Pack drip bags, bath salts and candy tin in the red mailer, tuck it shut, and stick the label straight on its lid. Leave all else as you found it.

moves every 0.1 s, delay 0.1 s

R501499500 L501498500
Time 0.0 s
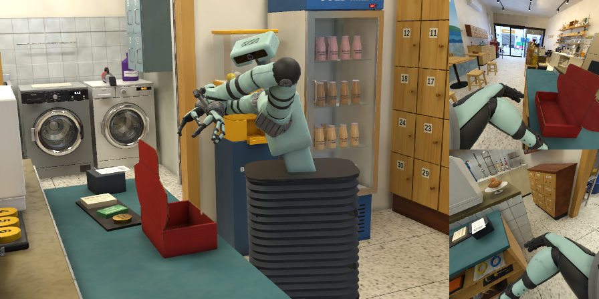C512 R465603831500557418412538526080t513490603i518589604m503590605e504593928 L486585688444565448432500573081t513510603i518411604m503411605e552535692

R501496500 L502496500e499494503
R502489500500500501500e504485501 L503490500500500501500e501481508
R503481501e508473502 L504482500e501470511
R503475501e509468501 L504475500e500464511
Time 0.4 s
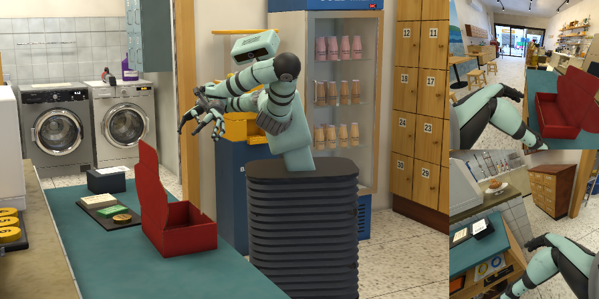C512 R465599830500557418411538526080t513490603i518589604m503590605e506587929 L486581688443564448432499573081t513510603i518411604m503411605e554527695

R503472501e508467500 L503472500e500463511
R501474500e508470499 L502474500e499467509
R500478500e507475499 L501478500e497471505
R500480500e508476499 L500480500e496473504
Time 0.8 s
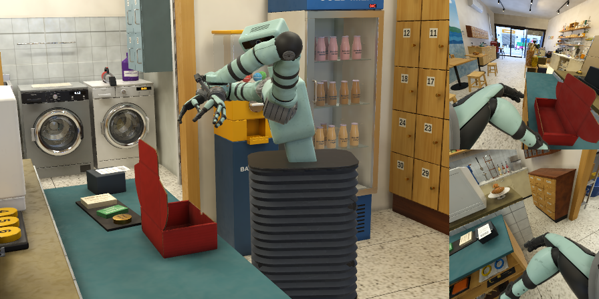C512 R466588831500557418411538526080t513490603i518589604m503590605e509573929 L487570688443564448432499573081t513510603i518411604m503411605e554512700

R500479500e507475499 L501479500e497473505
R501479501e507477499 L501478500e498474505
R501480501e506478499 L501479500e497475505
R501481500e506478498 L501481501e497475506
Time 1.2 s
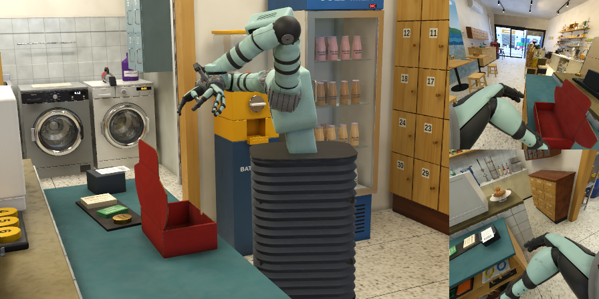C512 R465579831500557418411538526080t513490603i518589604m503590605e512563928 L486561687443564448432500573081t513510603i518411604m503411605e553500702

R500481500e505478498 L501481501e496475506
R500481501e505478498 L500481500e496473508
R501484500e505479498 L500483500e495473509
R500489500e505483498 L500488500e492477508
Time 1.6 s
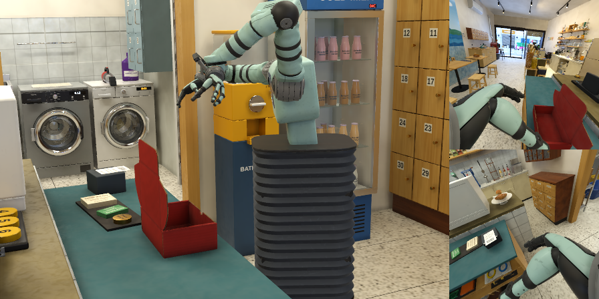C512 R465572831500557418411538526080t513490603i518589604m503590605e515553928 L486553688443564448432499573081t513510603i518411604m503411605e552488706

R500496501500500499500e502491499 Le494487506
hold
L500499501500500499500
hold
